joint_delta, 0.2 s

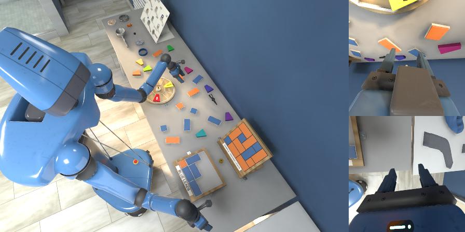R joints 17 34 105 0 -109 120, 635 -388 1008, 47 -15 -87, 57 -70 43, 59. L joints 55 30 89 27 -99 131, 491 622 906, 53 -4 -85, 7 100 0, 59. Torso joints 607. Base. Camera 514 -481 2178, -4 51 -86, 100 5 -2

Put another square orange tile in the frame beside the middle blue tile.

L530538416498539473500 B500500500
